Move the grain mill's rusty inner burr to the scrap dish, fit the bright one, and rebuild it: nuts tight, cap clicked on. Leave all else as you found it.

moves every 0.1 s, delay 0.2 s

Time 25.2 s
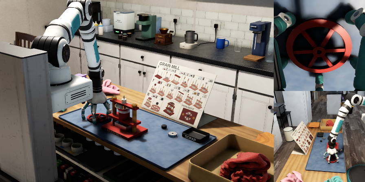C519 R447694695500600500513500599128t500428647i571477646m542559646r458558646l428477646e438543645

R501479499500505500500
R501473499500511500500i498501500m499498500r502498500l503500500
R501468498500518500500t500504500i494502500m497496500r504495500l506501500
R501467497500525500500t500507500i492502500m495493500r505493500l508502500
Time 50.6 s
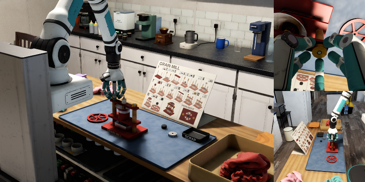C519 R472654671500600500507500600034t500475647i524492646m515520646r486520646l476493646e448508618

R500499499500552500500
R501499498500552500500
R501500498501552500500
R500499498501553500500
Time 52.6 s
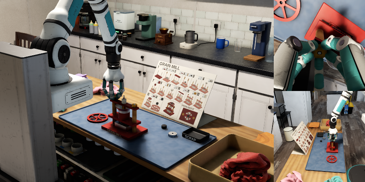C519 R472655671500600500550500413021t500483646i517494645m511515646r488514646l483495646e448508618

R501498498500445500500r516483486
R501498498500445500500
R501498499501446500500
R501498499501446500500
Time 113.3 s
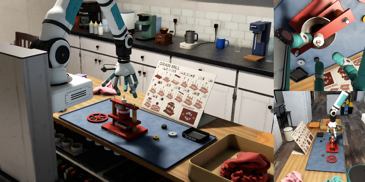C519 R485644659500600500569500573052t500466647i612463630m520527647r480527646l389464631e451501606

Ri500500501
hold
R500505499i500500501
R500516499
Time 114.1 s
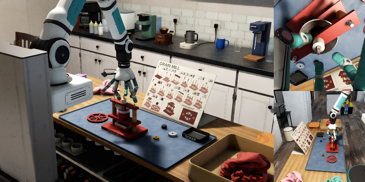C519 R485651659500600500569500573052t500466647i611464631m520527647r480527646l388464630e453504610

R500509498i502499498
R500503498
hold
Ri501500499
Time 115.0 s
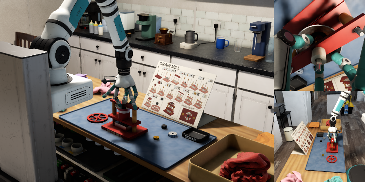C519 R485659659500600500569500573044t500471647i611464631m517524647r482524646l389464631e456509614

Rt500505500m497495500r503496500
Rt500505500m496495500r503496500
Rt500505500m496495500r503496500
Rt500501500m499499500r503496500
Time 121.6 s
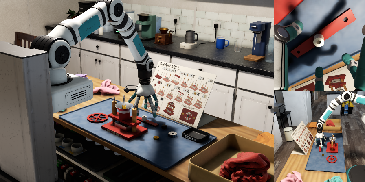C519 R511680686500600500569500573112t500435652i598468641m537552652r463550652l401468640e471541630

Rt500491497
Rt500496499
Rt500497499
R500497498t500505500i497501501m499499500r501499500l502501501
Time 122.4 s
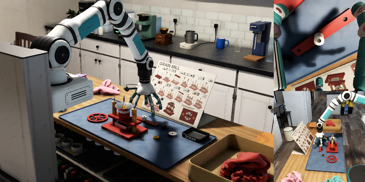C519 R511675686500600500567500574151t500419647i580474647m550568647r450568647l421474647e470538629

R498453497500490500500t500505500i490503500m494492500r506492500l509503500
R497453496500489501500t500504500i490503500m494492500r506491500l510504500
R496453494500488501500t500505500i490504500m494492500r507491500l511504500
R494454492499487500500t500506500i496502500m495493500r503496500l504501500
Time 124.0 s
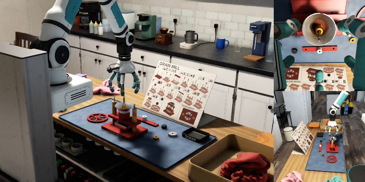C519 R486642660500600500514499599106t500438647i558481647m536549646r464549647l442481647e451500605

R500499498
hold
R500501498
R500511498
R501523498
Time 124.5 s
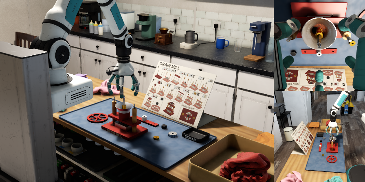C519 R485644659500600500513500599108t500438647i559481647m536550646r464550647l441481647e451500606

R501536499
R501544499
R500543498
R500536498
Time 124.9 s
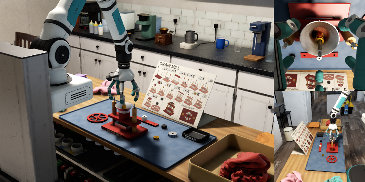C519 R485656659500600500513500599108t500438647i559481647m536550646r464550647l441481647e456509614

R500524498
R499515498
R500506499
hold
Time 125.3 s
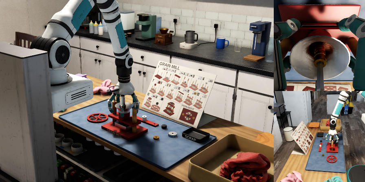C519 R485670659500600500513500599108t500438647i559481647m536550646r464550647l441481647e460516620

hold
R500499498t500501500i498500500m499498500r501499500l501500500
Rt500505500i495501500m497496500r503496500l504501500
Rm497496500
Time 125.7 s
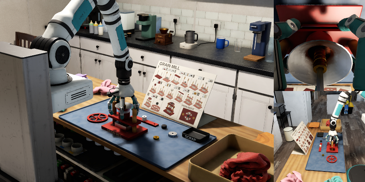C519 R485671659500600500513500599108t500438647i559481647m536550646r464550647l441481647e460517620

Rt500504500i495502500m497496500r503496500l504502500
Rt500504500i495502500m497496500r503496500l505502500
Rt500505500i495502500m497496500r503496500
Rt500505500i495502500m497496500r503496500l505501500
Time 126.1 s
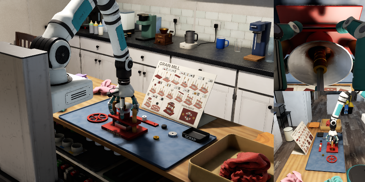C519 R485671658500600500513500599097t500443647i553483647m533546646r467546647l445482647e460517620

Rt500505500i495502500m497496500r503496500l505501500
Rt500505500i495501500m497496500r503496500l505501500
Rt500506500i495501500m497496500r503496500l505502500
Rt500506500i495501500m497496500r503496500l505502500
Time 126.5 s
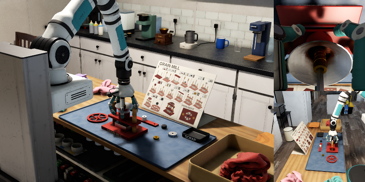C519 R485671658500600500513500599084t500450647i547485647m529540646r471541647l452484647e460517620

Rt500506500i495502500m497496500r503496500l505502500
Rt500506500i495502500m497496500r503496500l505502500
Rt500506500i495502500m497496500r503495500l505502500
Rt500506500i495502500m497496500r503495500l505502500
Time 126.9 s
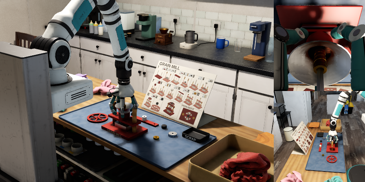C519 R485671658500600500513500599073t500457647i542486647m526536646r473537647l457486647e460517620

Rt500506500i495502500m497496500r503496500l505502500
Rt500506500i495502500m497496500r503496500l506502500
Rt500506500i495502500m497496500r503496500l506501500
Rt500501499i495501500m497496500r503496500l506501500
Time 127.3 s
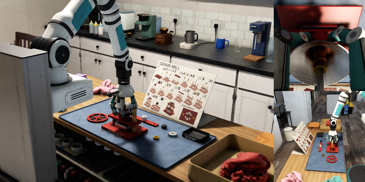C519 R485671658500600500513500599059t500465647i536489647m523532646r477531647l463488647e460517620

Rt500500499i498500500m501500500r501499500l506502500
Rt500503499m499499499r502498499l502501499
Rt500507498i494502497m496495498r504494497l505502497
Rt500510497i489504496m493490497r507490496l510503496
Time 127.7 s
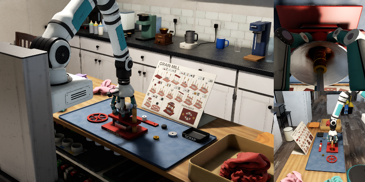C519 R485671658500600500513500599056t500466647i533489647m522530647r478530647l468489647e460517620

Rt500511496i486505495m491488495r508488495l513504495
R500498499
R500495499
R500490499i488504495r509489495
R500481499
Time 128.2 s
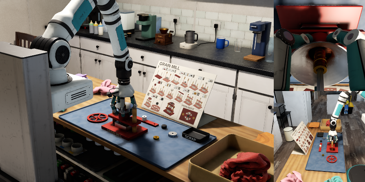C519 R485671658500600500513500599053t500468647i532490647m521529646r479529647l468490646e460517620

R500472499
R500463498
R501458498
R501456499
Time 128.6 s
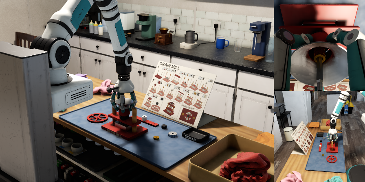C519 R485664659500600500513500599053t500468647i532490646m521529646r479529647l468490646e458512617

R500457499
R500463499
R500471498
R500484498
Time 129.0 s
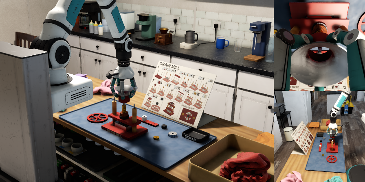C519 R485646659500600501513499599053t500468647i532490646m521529646r479529647l468490646e452501607

R500494499
hold
hold
R504488494
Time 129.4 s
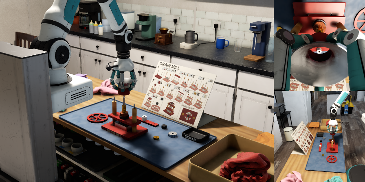C519 R485638659500600500513500599053t500468647i532490646m521529646r479529647l468490646e449498603

R509480488
R520487476
R530502465
R535514461
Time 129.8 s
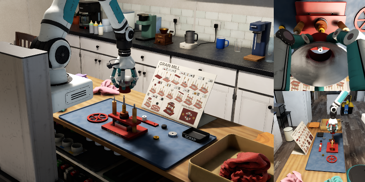C519 R487634657500600500513500599053t500468647i532490646m521529646r479529647l468490646e448496599

R534522461
R532527461
R530529462
R528533465
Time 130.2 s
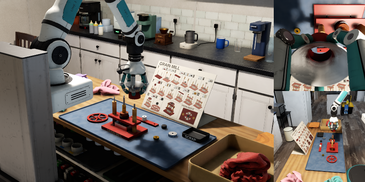C519 R500639642499600501513499599053t500468647i532490646m521529646r479529647l468490646e455497596

R526538469
R521544475
R516549480
R511552486
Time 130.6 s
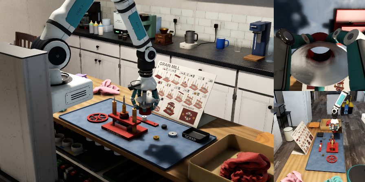C519 R512654627499600501513499599053t500468647i532490646m521529646r479529647l468490646e469504595

R507553491
R503547495
R501538497
R500526499
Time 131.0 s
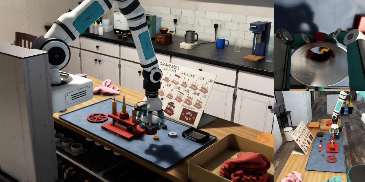C519 R517676620499600500513500599053t500468647i532490646m521529646r479529647l468490646e483519599

R499516499t500507498i491504497m494492497r507492497l509503497
R499507499t500502499i497501499m498497499r503497499l503501499
Rt500499500i501500500m500501500r500501500l499500500
hold
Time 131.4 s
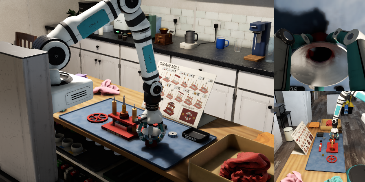C519 R518689620500600500513500599054t500468647i532490647m521529646r479529647l468490646e489530602

Rt500499500m500501500r499500500l499500500
Ri501500500m501500500r499500500
Rt500497500i503499500m502502500r498502500l497499500
Rt500493500i507497500m504505500r496506500l494498500
Rt500490500i509497500m505507500r495508500l491497500
Rt500489500i510496500m506509500r494509500l490497500
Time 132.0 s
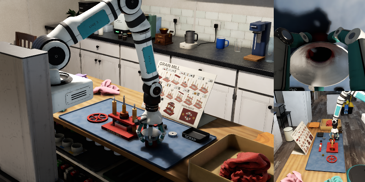C519 R518689620500600500513500599060t500464647i535489647m523532647r476531647l465489647e489530602

Rt500489500i510497500m507509500r494509500l489496500
Rt500489500i510496500m507509500r494509500l489496500
Rt500489500i511496500m507510500r494509500l489496500
Rt500491500l491497500
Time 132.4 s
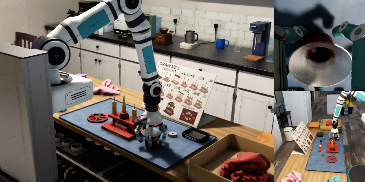C519 R518689620500600500513500599086t500450647i547485647m530542647r470542647l453485647e489530602

Rm502504500
Rm500500499r499501500
Rm500499500
Rm500499500
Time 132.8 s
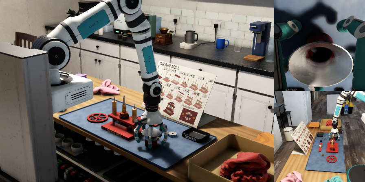C519 R518689620500600500513500599105t500440647i556482647m535549646r465549647l443481647e489530602

Ri501500500
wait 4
R499500500
hold
hold
hold
R500490500
R500481500
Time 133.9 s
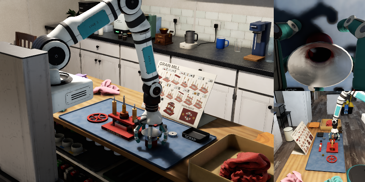C519 R518689620500600500513500599104t500440647i557482647m536549647r465549647l443481647e489530603

R499471499
R499464499t500501500i499500500m499499500r501499500l501501500
R499459500t500505500i495502500m497496500r503496500l505502500
R498458501t500508500i492503500m495493500r505494500l508503500
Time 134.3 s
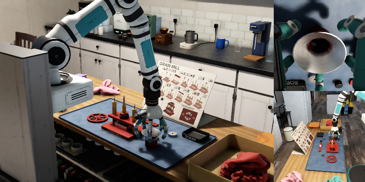C519 R518678620500600501513499599104t500440647i557482647m535548647r465549647l443481647e485521600

R495459504t500510500i490503500m494491500r506492500l510503500
R493460507t500511500i489503500m493491500r506491500l511503500
R489462512t500511500i489503500m493491500r507491500l511503500
R485465515t500511500i489504500m493491500r507490500l511504500
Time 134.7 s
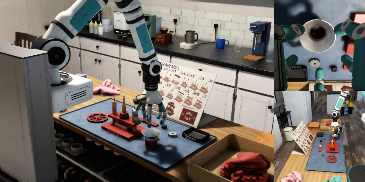C519 R516661622500600500513499599083t500451647i547485647m529540647r471541647l453485647e474508595

R481470520t500511500i489504500m493491500r507490500l511504500
R478476524t500511500i489504500m493490500r507490500l511504500
R476481527t500511500i489504500m493490500r507491500l511504500
R475484529t500506499i494502499m497495499r504494499l506502499
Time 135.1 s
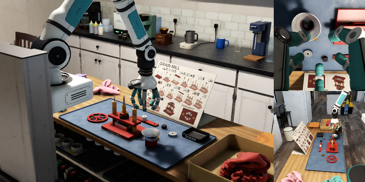C519 R510649629500600500513500599058t500464647i535489647m522530647r478530647l465489647e466502594

R474486529t500505499i495502499m497496499r504495499l506502499
R473488529t500504498i495501498m497497498r503496498l504501498
R473489529t500506498i492503497m495493497r505493497l508502497
R474491529t500500501i499500501m499499501r500499501l501500501
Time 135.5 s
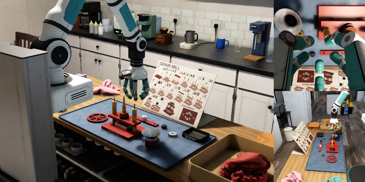C519 R499642642500600500513500599039t500473646i526492646m517523646r484522647l474492646e457499597

R475496527t500500501i499500500m500499500r501499500l501500500
R477502525t500498501i503499501m502502501r498502501l497499501
R484508517m501501501
R492511508l499500501
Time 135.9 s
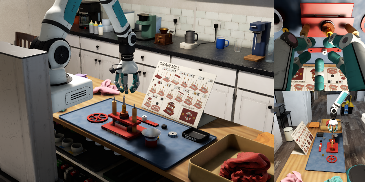C519 R488640655500600500513500599033t500475646i523493646m514520645r486520646l477492646e451498601

R497508502i501500501
hold
hold
hold
